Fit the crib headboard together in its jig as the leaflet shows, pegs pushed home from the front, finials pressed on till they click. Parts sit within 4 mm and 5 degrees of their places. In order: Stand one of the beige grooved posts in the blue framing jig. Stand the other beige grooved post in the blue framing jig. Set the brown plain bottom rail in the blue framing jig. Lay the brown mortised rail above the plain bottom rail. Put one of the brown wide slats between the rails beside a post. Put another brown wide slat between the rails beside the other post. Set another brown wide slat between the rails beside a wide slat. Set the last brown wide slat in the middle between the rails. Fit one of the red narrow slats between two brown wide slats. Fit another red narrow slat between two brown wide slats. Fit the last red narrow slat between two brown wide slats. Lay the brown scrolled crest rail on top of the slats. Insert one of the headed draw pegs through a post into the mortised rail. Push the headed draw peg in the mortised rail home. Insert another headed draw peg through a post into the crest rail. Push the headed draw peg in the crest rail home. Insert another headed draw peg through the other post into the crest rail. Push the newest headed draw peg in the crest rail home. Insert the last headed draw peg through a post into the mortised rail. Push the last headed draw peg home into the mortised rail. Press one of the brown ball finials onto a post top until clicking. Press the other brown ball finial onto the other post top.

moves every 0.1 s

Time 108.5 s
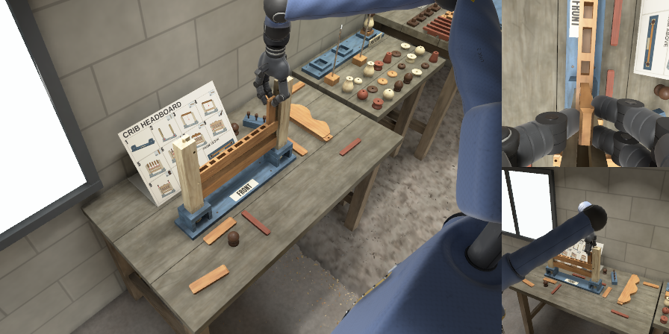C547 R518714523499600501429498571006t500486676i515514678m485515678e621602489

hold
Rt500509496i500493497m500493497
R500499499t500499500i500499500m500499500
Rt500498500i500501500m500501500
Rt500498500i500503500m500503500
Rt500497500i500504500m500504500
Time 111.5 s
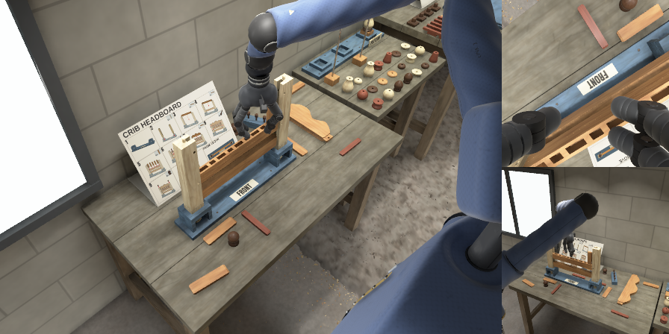C547 R505716485500600501402500481044t500466676i515533678m485533678e609591483

R485526459500472500500e476506500
R485530458499472500500e472508499
R485534457499472500500
R485537458499472500500
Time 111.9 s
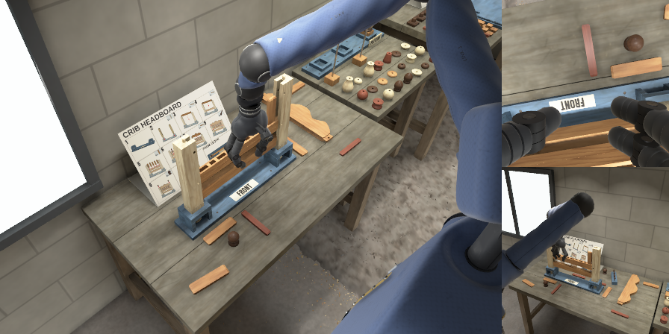C547 R499729468500600500418500443044t500466676i515533678m485533678e597594482

R485537459500472500500
R485537459500472500500e463515498
R485535459500472500500e463514496
R485533460499472501500e464515495
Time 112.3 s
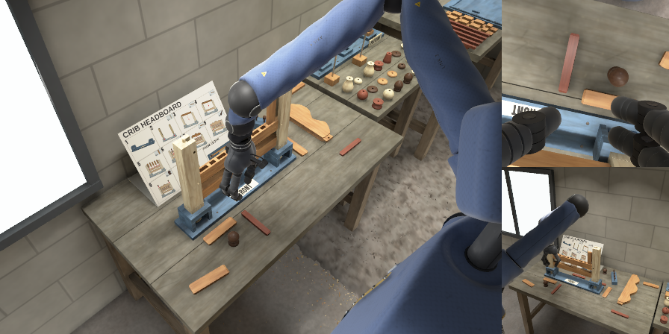C547 R493745452501600500447500415044t500466676i515533678m485533678e581600480

R486532461499472501500e465516494
R487531462500472501500e464517492
R486530463500471500500e463518491
R486528464499472500500e464516489
